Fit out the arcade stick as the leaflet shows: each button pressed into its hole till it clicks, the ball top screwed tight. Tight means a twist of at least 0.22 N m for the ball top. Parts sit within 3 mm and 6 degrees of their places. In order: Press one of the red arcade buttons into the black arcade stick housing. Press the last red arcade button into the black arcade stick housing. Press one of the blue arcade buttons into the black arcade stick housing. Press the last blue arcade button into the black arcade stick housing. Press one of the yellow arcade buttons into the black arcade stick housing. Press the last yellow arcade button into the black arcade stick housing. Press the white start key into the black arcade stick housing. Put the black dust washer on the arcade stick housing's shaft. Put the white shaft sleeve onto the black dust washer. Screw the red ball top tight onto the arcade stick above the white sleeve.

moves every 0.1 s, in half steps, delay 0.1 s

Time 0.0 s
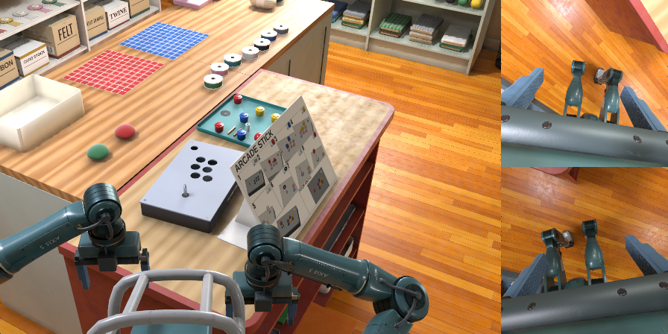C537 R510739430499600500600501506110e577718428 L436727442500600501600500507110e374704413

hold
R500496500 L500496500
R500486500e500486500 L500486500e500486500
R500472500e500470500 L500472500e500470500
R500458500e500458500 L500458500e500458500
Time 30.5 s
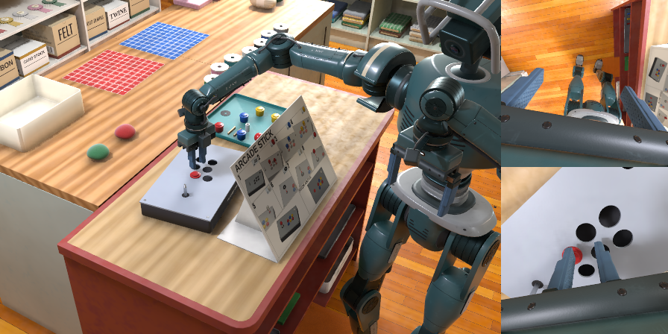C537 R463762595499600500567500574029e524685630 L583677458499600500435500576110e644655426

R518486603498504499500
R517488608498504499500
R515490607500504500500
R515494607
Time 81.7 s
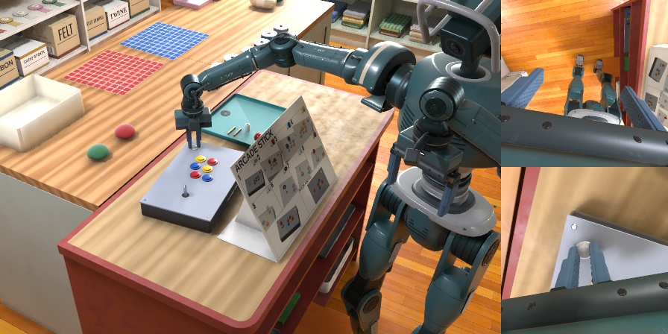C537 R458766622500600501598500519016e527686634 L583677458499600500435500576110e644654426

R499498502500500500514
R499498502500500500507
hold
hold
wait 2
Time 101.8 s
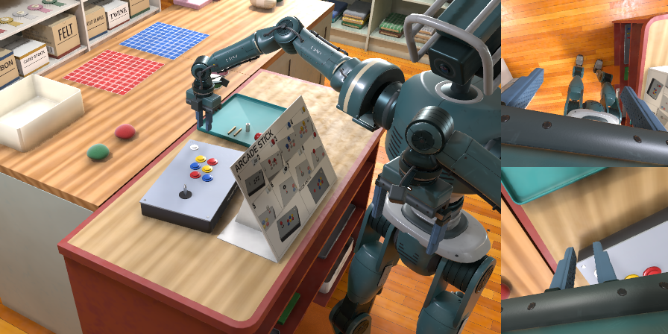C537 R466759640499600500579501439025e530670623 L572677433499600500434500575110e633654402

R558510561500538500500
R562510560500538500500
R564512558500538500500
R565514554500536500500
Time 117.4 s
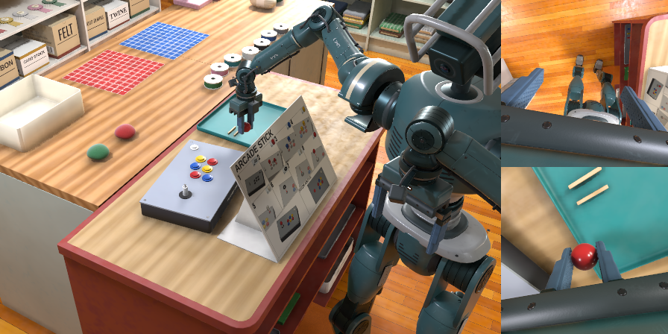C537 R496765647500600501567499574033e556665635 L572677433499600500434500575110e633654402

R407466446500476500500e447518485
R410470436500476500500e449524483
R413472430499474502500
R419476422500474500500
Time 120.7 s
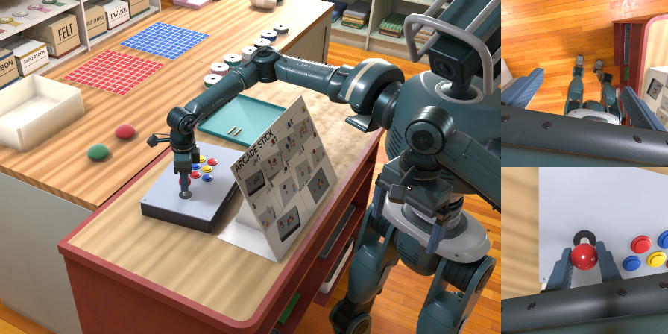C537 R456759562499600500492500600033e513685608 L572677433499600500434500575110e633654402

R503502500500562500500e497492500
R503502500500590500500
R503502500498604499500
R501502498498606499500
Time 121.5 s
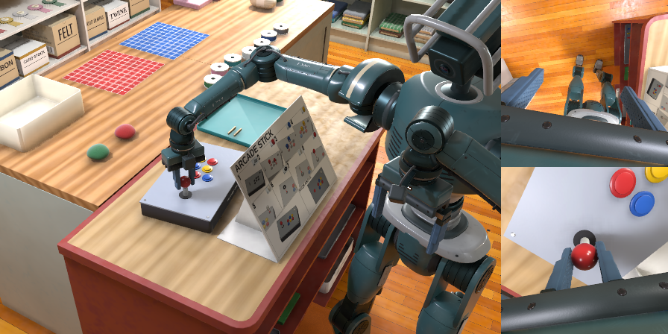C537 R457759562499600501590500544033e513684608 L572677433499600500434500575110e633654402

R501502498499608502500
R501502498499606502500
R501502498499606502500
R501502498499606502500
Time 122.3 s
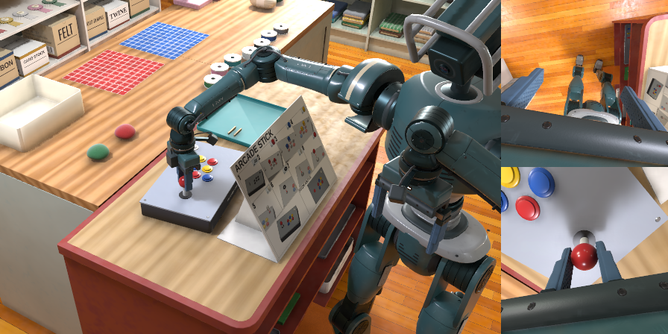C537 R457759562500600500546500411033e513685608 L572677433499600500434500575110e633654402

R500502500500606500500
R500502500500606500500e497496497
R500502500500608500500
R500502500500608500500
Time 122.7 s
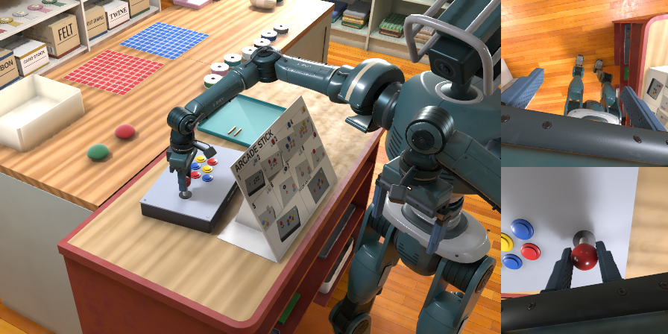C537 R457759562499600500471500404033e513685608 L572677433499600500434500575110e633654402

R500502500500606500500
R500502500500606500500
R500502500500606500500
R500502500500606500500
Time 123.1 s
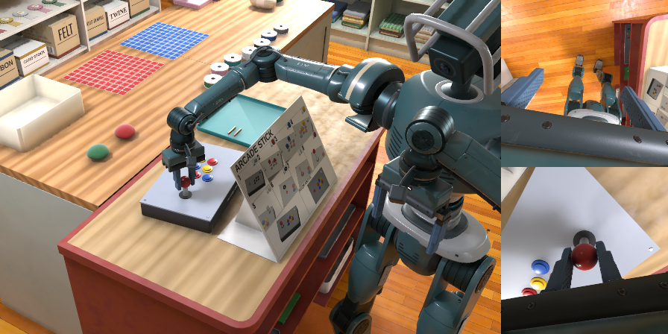C537 R457759562499600500412499452033e513685608 L572677433499600500434500575110e633654402

R500502500500606500500
R500502500500604500500
R502502501500584500500
R502502501500558500500
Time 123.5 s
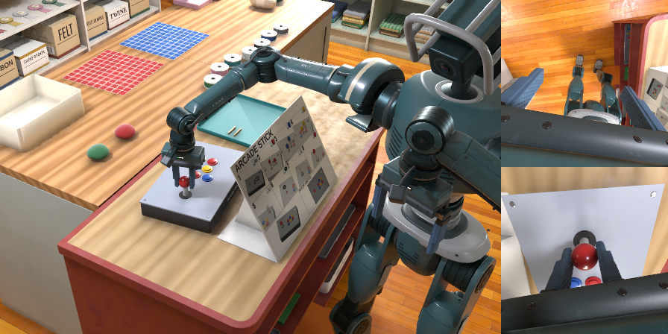C537 R457759562500600500404500527033e513685608 L572677433499600500434500575110e633654402

R502502501500532500500
hold
hold
hold
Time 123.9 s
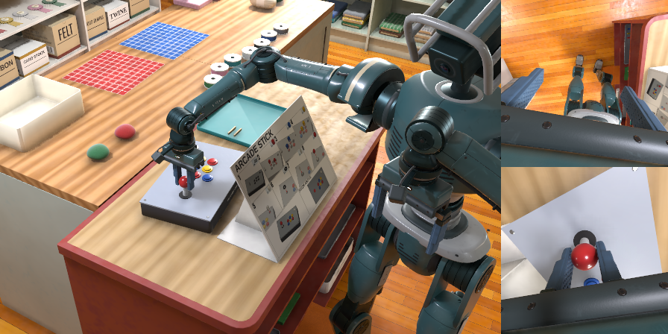C537 R457759562500600500415500553033e513685608 L572677433499600500434500575110e633654402

R502502501500486500515
R502502501500468500508
R500502500500436500500
R498498499500410500500
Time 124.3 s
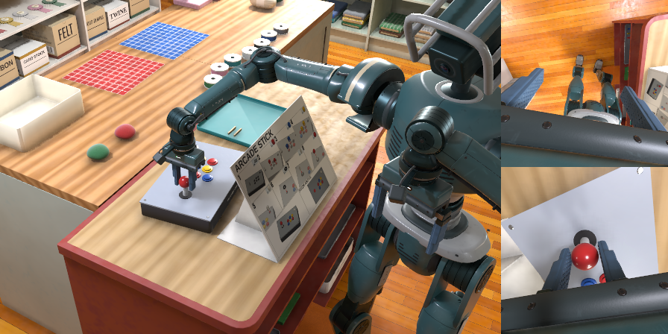C537 R457759562500600500410500543041e513685608 L572677433499600500434500575110e633654402

R500498500500396500500e499490502
R500500500500394500500
R500498500500394500500
R500502500500394500500
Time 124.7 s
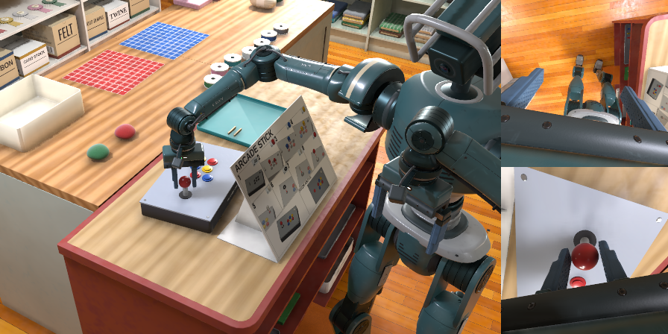C537 R457759562500600500403500475041e513684608 L572677433499600500434500575110e633654402

R500500500500394500500
R500500500500394500500
R500500500500394500500
R500500500500394500500
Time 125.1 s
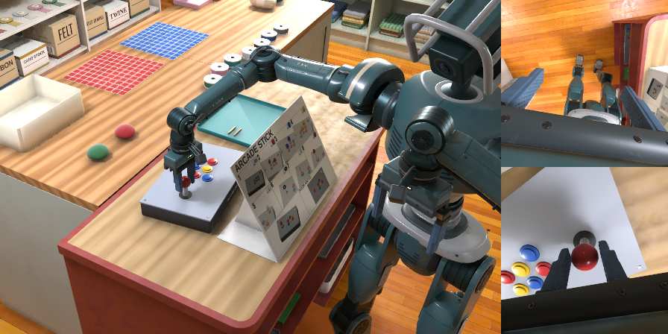C537 R457759562500600500449500414041e513684608 L572677433499600500434500575110e633654402

R500500500500394500500
R500500500500394500500
R499500502500394500500
R499500502500394500500
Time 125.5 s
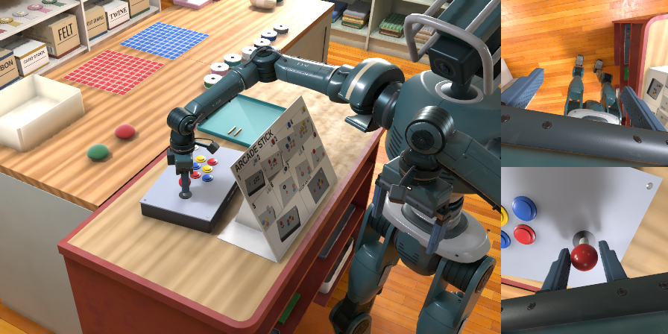C537 R457759562500600500523500403041e513685608 L572677433499600500434500575110e633654402

R500500500500394500500
R500500500500394500500
R500500500500394500500
R500500500500394500500
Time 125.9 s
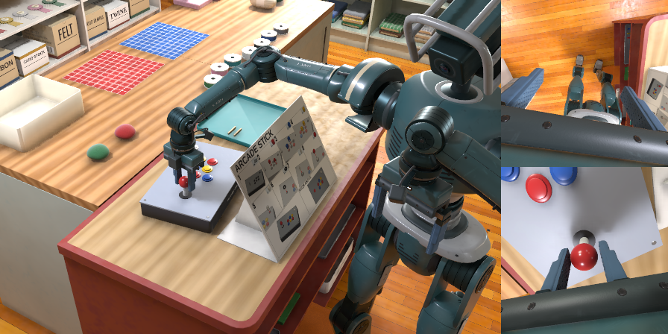C537 R457759562499600500585500447041e513685608 L572677433499600500434500575110e633654402

R500500500500394500500
R500500500500394500500
R500500500502394501500e497492500
R500500500502394501500
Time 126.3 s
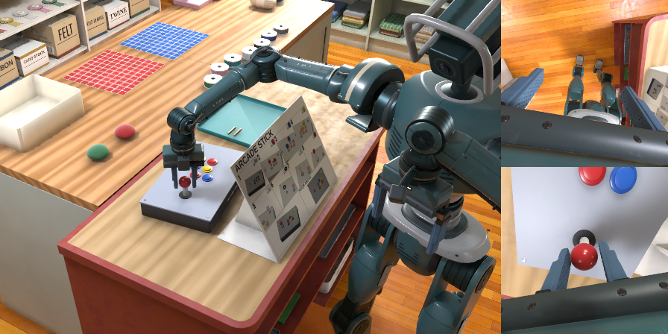C537 R457759562499600500598501521041e514685608 L572677433499600500434500575110e633654402

R498498499501394498500
R500500500501394498500
R500500500500394500500
R500500500500394500500
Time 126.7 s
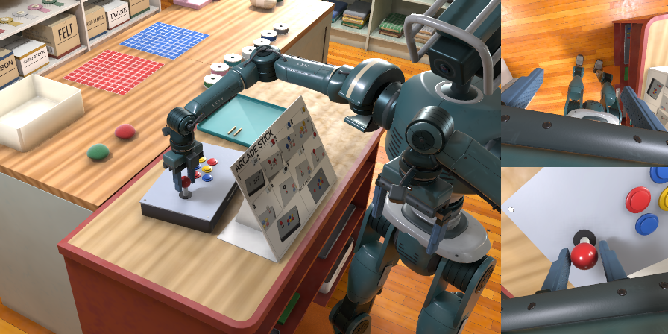C537 R457759562499600500555500583041e513684608 L572677433499600500434500575110e633654402

R500500500501394498500
R500502500501398498500
R500502500500418500500
R500500500500444500481
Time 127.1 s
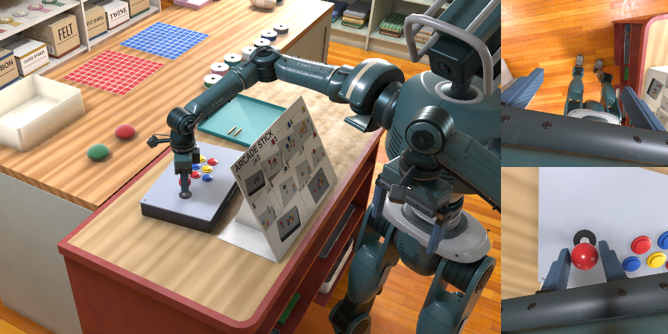C537 R457759562499600500482500598041e513684608 L572677433499600500434500575110e633654402

R500498500500482500500
R500500500500518500500
R500500500500560500500
R500500500500590500500
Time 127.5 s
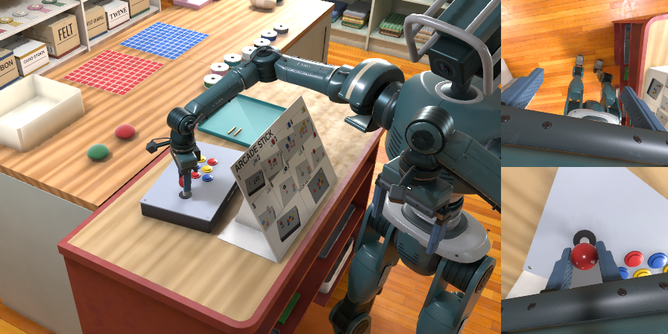C537 R457759562499600500465500594033e513685608 L572677433499600500434500575110e633654402

R500500500500604500500
R500500500500606500500
R500500500499606502500
R500500500499606502500
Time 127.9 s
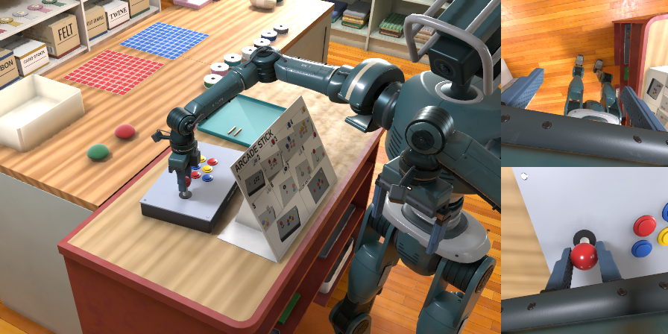C537 R457759562500600500534500594033e513685608 L572677433499600500434500575110e633654402

R500500500500606500500
R500500500499606502500
R500500500499606502500e499490502
R500500500499606502500
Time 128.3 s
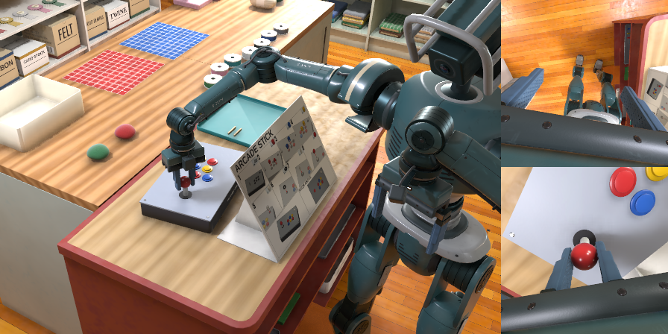C537 R457759562500600500590500544033e513685608 L572677433499600500434500575110e633654402

R500500500499606502500
R500500500499606502500
R500500500499606502500
R500500500502608501500
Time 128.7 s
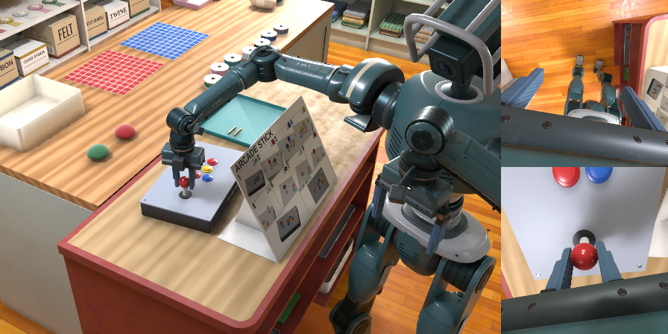C537 R457759562500600500595500469033e513684608 L572677433499600500434500575110e633654402

R500500500502608501500
R500500500502606501500
R500500500502606501500
R500500500502606501500
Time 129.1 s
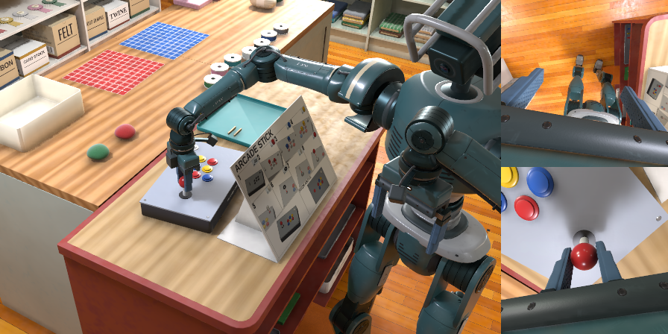C537 R457759562500600500545500411033e513684608 L572677433499600500434500575110e633654402

R500500500502606501500
R500500500502606501500
R500500500502606501500
R500500500500606500500
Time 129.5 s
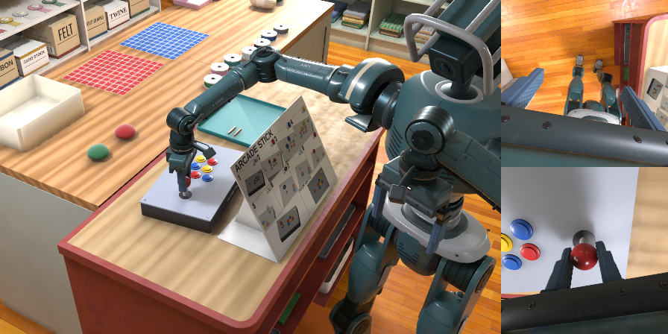C537 R457759562500600500470500405033e513685608 L572677433499600500434500575110e633654402

R501500498500606500500
R501500498500606500500
R501500498500606500500
R501500498500606500500
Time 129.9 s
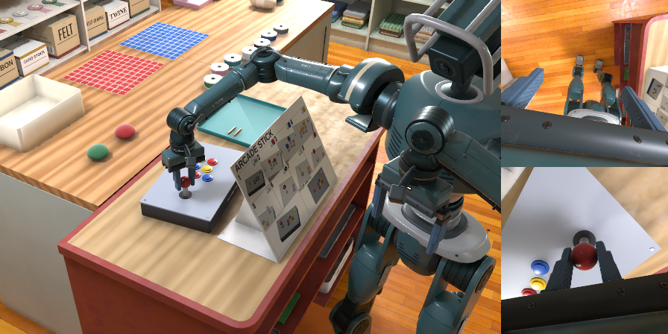C537 R457759562500600500412500452033e513685608 L572677433499600500434500575110e633654402

R500500500499606502500
R500500500499602502500e499492502
R500500500500584500500
R500500500500560500500
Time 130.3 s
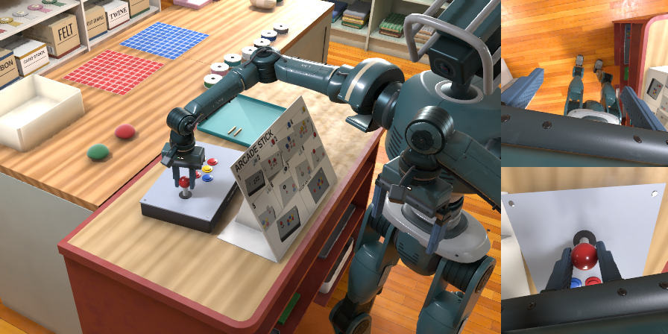C537 R457759562500600500404500526033e513685608 L572677433499600500434500575110e633654402

R500500500500532500500
hold
hold
R500500500502486501514
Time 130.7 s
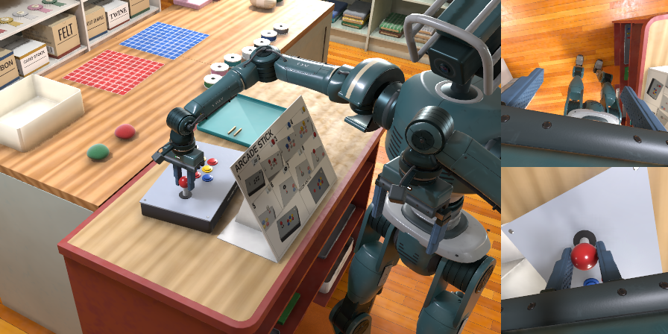C537 R457759562500600500415500552033e513684608 L572677433499600500434500575110e633654402

R500500500502468501508
R500500500500438500500
R500500500500412500500
R500500500500398500500
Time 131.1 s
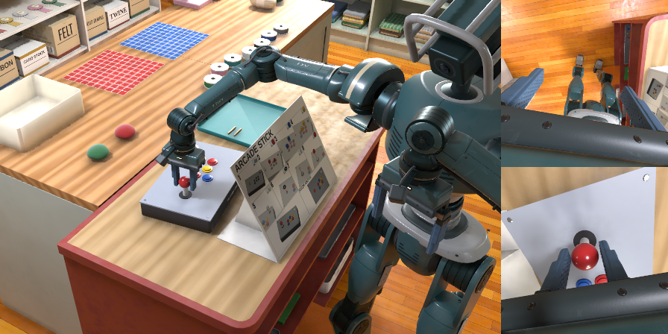C537 R457759562499600500405499530041e513684608 L572677433499600500434500575110e633654402

R500500500500394500500
R500500500500394500500
R500500500500394500500
R500500500500394500500
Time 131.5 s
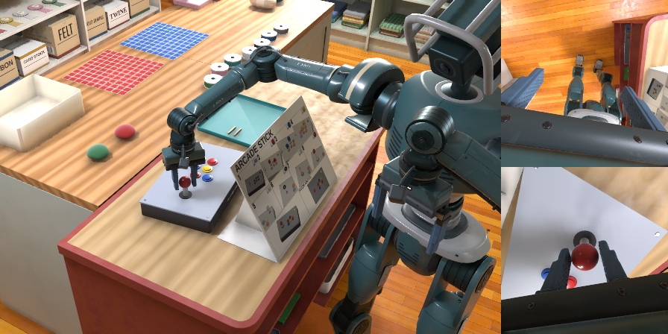C537 R457759562499600500410499456041e513685608 L572677433499600500434500575110e633654402

R500500500501394498500
R500500500501394498500
R500500500500394500500
R500500500500394500500
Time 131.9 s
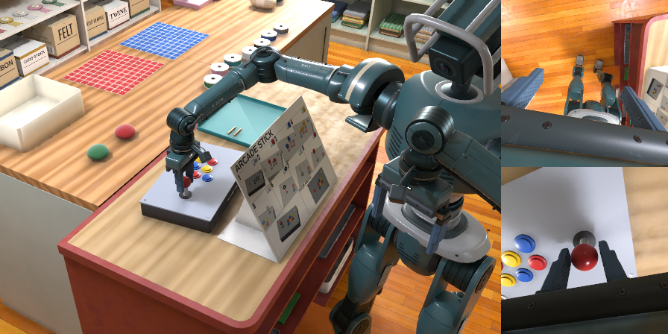C537 R457759562500600500466500406041e513685608 L572677433499600500434500575110e633654402

R500500500500394500500
R500500500500394500500
R500500500500394500500
R500500500500394500500e497490500
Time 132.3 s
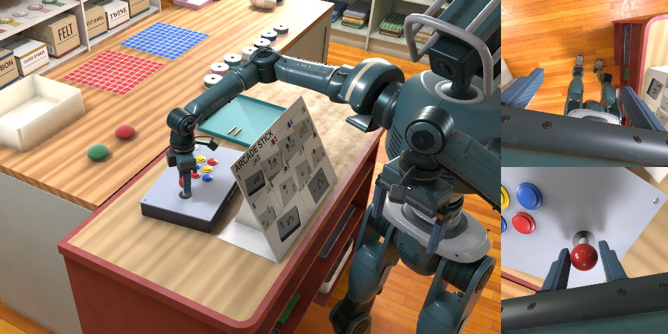C537 R457759562500600500541500409041e513685608 L572677433499600500434500575110e633654402

R500500500500394500500
R497498500500394500500
R502500501500394500500
R500500500500394500500
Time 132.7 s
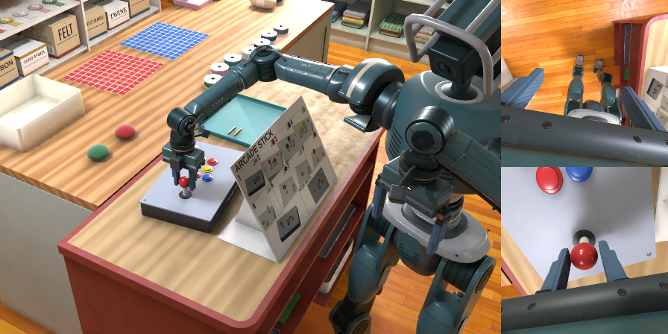C537 R457759562499600500593501464041e513684608 L572677433499600500434500575110e633654402

R500500500500396500500
R500500500501394498500
R500500500501394498500
R500500500500394500500
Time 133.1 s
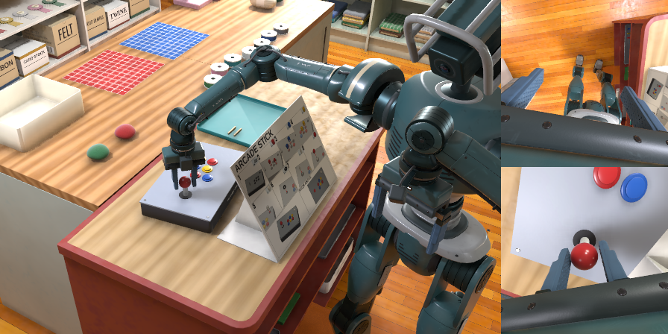C537 R457759562499600500592501539041e513684608 L572677433499600500434500575110e633654402

R500500500500394500500
R500500500500394500500
R500500500500394500500
R500500500500394500500
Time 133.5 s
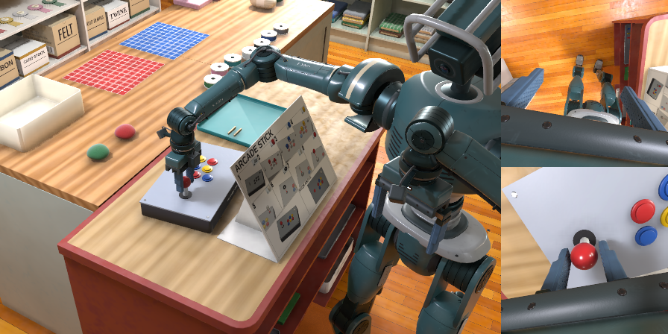C537 R457759562499600500538500592041e513685608 L572677433499600500434500575110e633654402

R500500500500398500500
R500500500501418498500
R500500500500444500481
R500500500500482500500
